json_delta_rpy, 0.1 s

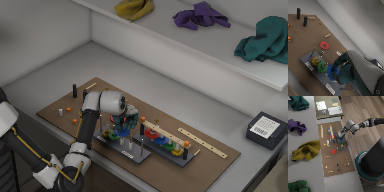R 477 -364 105, 0 0 -100, 100 10 0, 13, tips 15 31 124, 21 57 124, 4 61 126, -13 53 122, -28 56 109. Base. Camera -702 -1038 1263, 72 36 -60, 48 -88 5

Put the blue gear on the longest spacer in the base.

{"arm": {"position": {"x": -0.1, "y": 0.0, "z": -7.0}, "grip": 0.00}}
